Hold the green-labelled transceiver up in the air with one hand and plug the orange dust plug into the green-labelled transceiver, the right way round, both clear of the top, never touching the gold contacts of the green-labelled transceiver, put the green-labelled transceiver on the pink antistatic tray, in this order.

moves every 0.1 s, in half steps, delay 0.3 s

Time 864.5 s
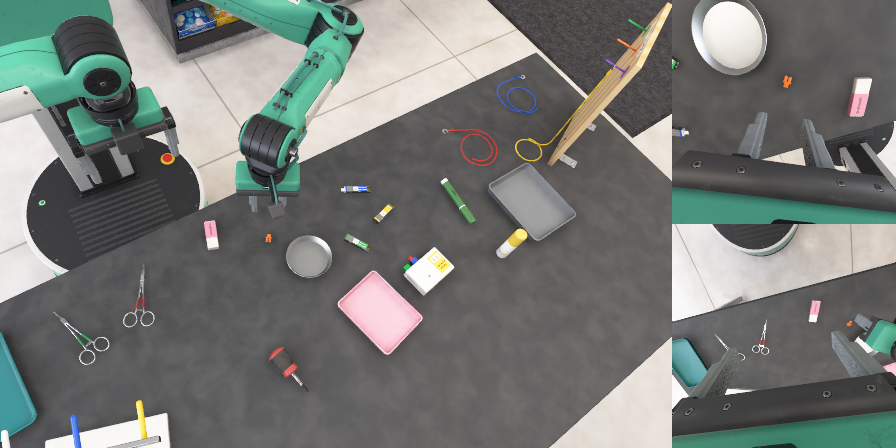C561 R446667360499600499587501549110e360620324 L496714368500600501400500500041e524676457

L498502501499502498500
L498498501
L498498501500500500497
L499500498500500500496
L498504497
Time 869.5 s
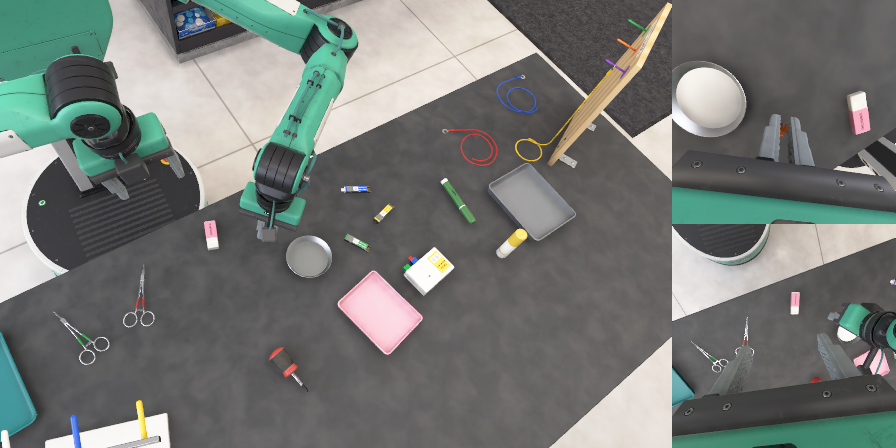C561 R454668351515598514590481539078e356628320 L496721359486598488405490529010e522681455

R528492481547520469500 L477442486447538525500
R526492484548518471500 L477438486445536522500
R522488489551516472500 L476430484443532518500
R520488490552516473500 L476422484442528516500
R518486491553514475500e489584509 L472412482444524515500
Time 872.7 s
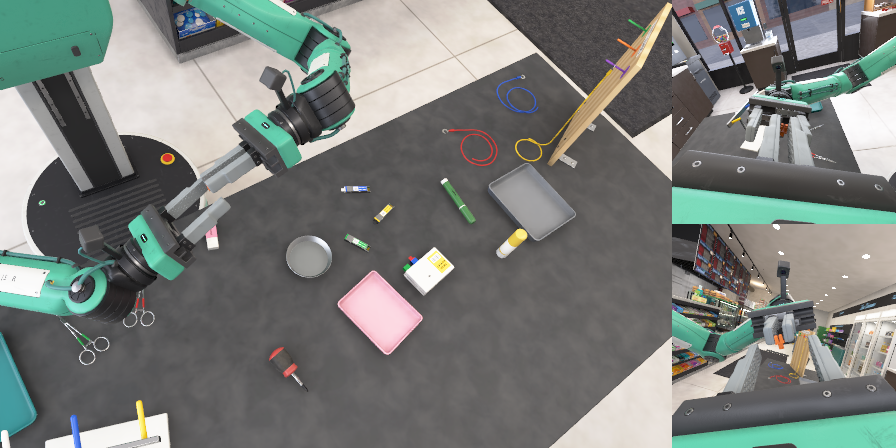C561 R480657345569468564551459424046e355702333 L476652344424521438449541576010e520689457

hold
R496498500500500500484
hold
hold
hold
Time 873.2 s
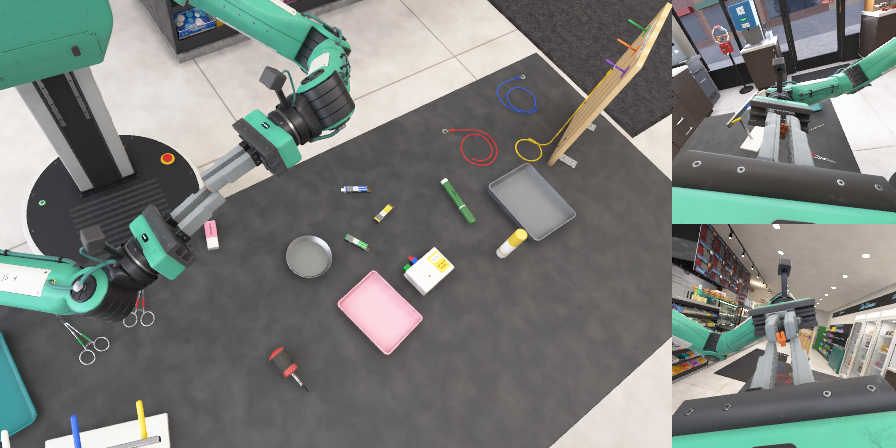C561 R480658346569468564551459424007e355703333 L476652344424521438449541576010e519689457

hold
hold
L497498502500500500517
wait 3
L498498501
L513498511501500497500
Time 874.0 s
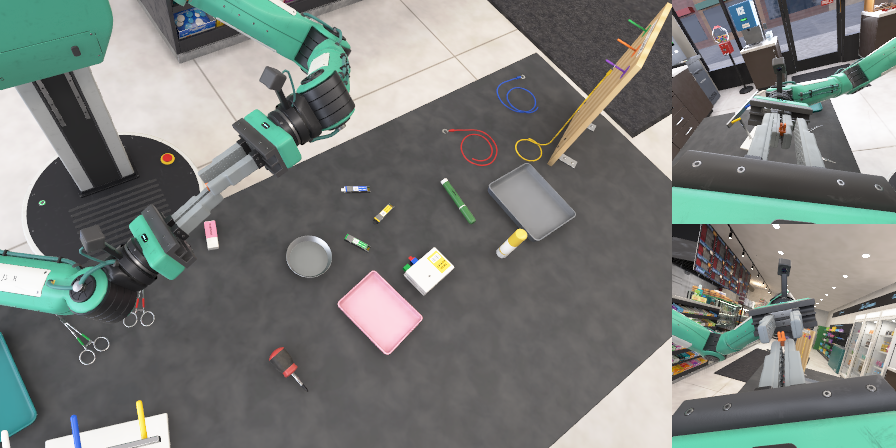C561 R480658346569468564551459424003e355703333 L476652344424521438449541576026e519689457

L533500524503502493500
L555522532505506478500
L572550534511512461505
L578570528514516454500
L579580522516518453500e511468498
L580588520515518456500e509472492
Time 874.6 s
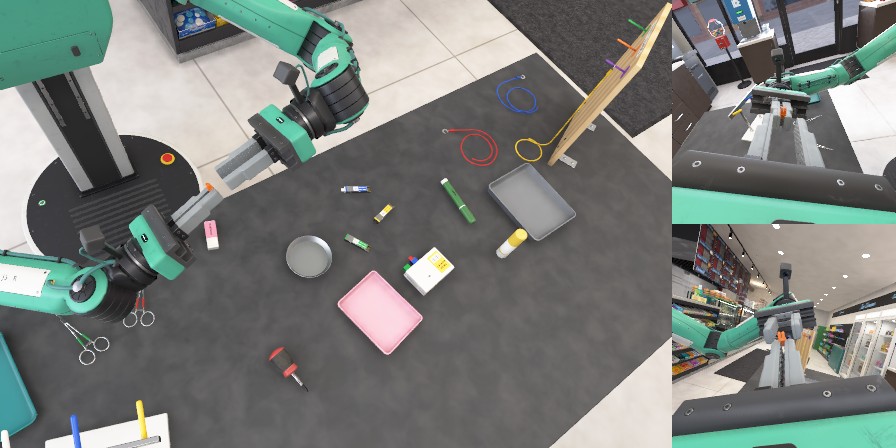C561 R480658346569468564551459424003e355703333 L484654349425528440454543578026e521687461

L579588518515518458500
L579590518516518460500
L576590517517520459500
L575590515517522459500
L575590515518522461500
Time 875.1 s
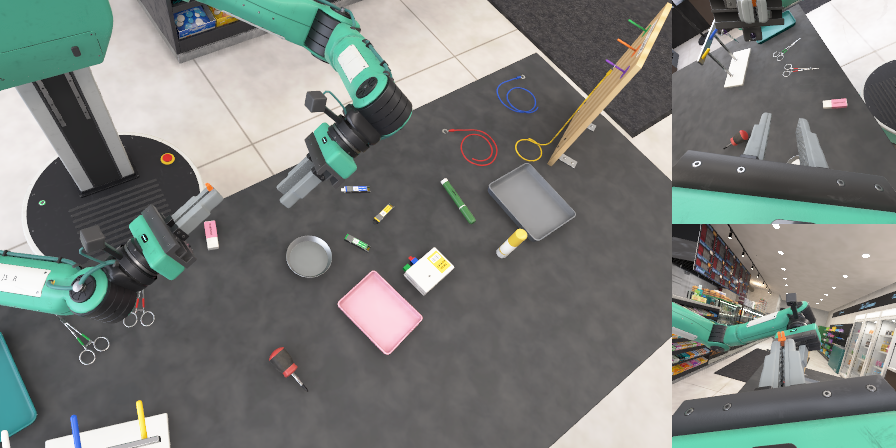C561 R480658346569468564551459424003e355703333 L506677355435564458486544588031e524680461

L573590516518524461500
L572590515520526460500e497488464
L565588514525528459500e494488459
L555588513527530460500e490496457
L536578509521524469500
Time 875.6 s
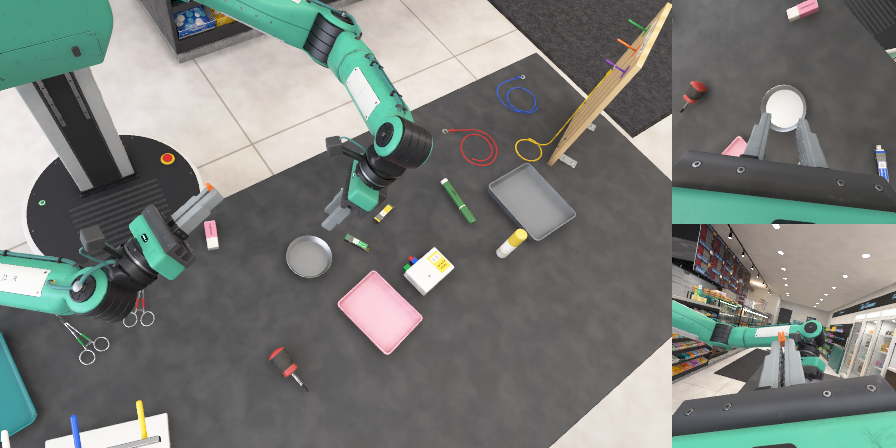C561 R480658346569468564551459424003e355703333 L527702359457588482519529594031e523678455

L516560504512514481500
L504536502505506490500
hold
hold
hold
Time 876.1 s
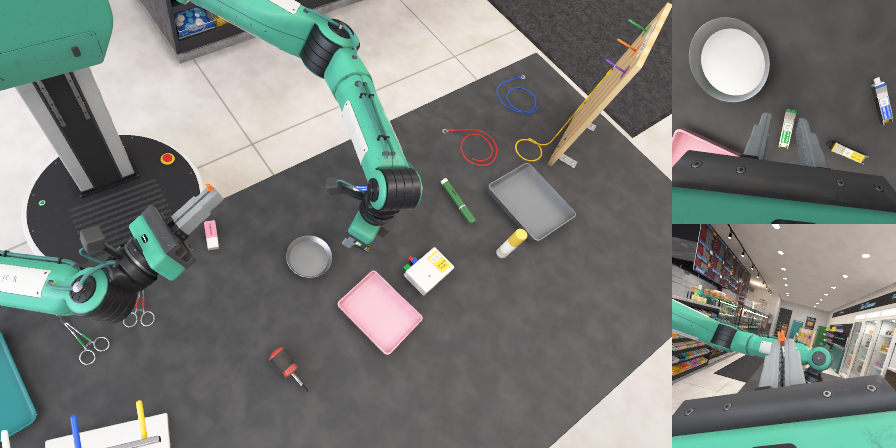C561 R480658345569468564551459424003e355703333 L540724362482598507544501590031e522677448

hold
hold
L497498499
L496498498
hold
hold
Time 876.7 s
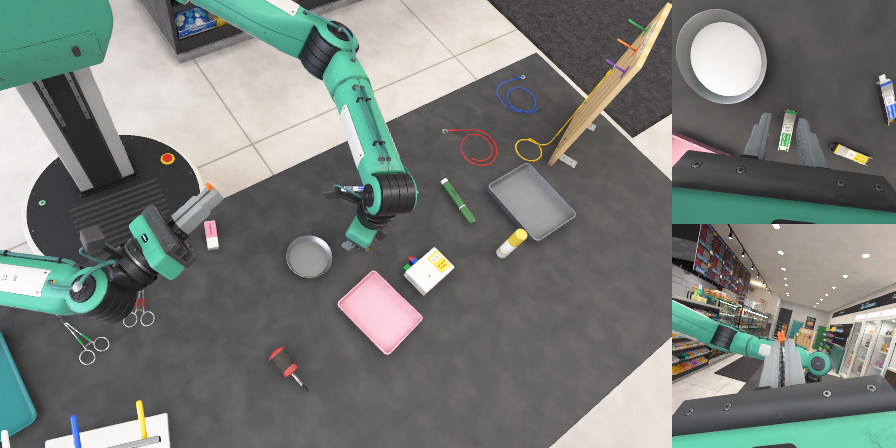C561 R480658346569468564551459424003e355703333 L540726362484598508545500589031e522678447

L497496502
hold
L499498503500500500497
L500500504
L502504508
L505510509
L505512509
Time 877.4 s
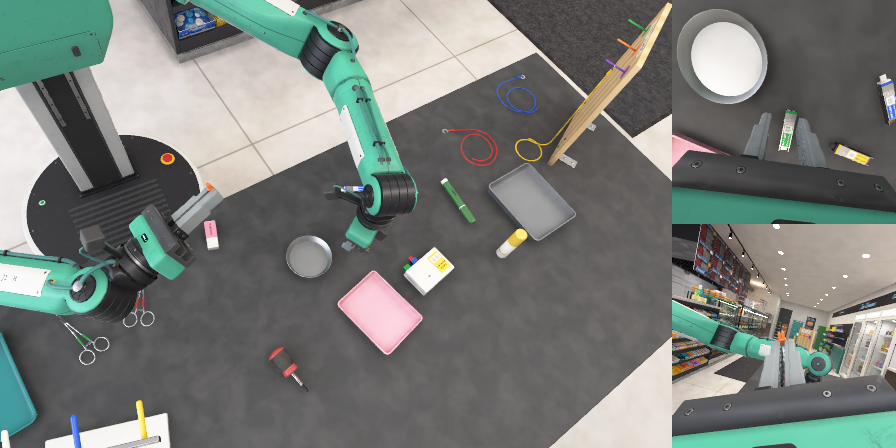C561 R480658346569468564551459424003e355703333 L540726362484598508545500589028e521678447

L500512504
L498508501
hold
hold
L497496502499500498472
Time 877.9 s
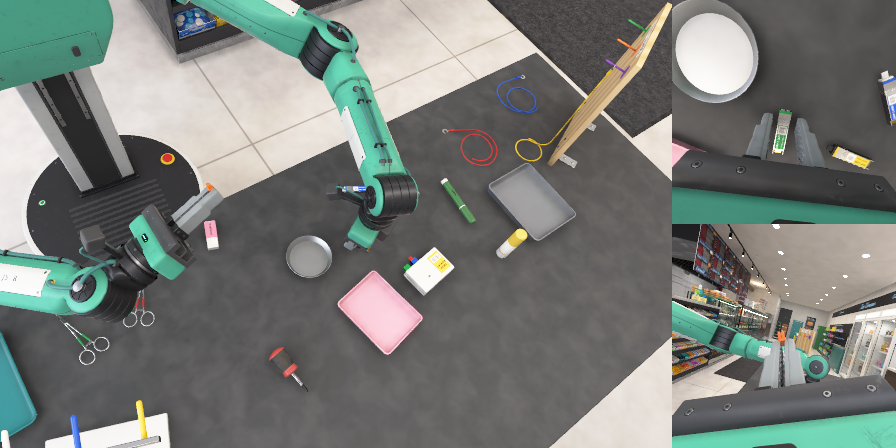C561 R480658346569468564551459424003e355703333 L541730364484598508545500589028e521679448

hold
hold
hold
hold
hold
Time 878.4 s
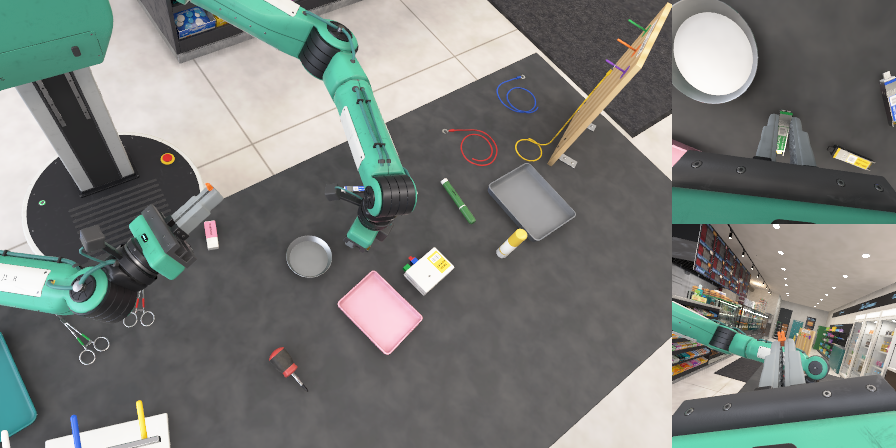C561 R480658346569468564551459424003e355703333 L541730364485599508545500589014e521679449

R494500520507494508500 L497476499497500502500
R489500539517488516500 L495454499490500506500
R484500554528482527500 L488442496475498517500
R482502560539474537500 L479442492461498528500
R485502553542470542500 L471442492452496533500
R489502544543468544500 L466444490451496535500
R491500536542468547500 L462442491450496533500e500520561
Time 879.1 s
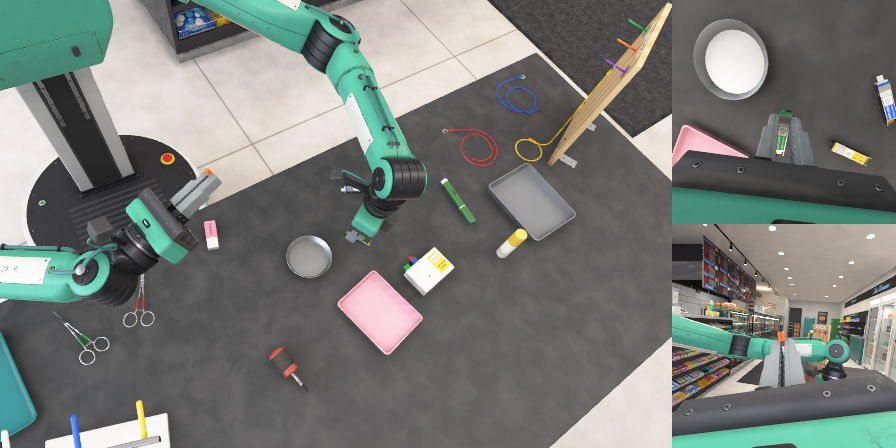C561 R478658354568468566564480425003e353703333 L540721363476597495544516589014e523678452

R490500530542468547500 L454440490450496533500e497520560
R491500524541468548500 L445432494451494532500
R495500522539468549500 L436424494453494531500
R497500518539468549500 L431418498456496527500
R498500515540468551500e510464485 L425414499459496525500
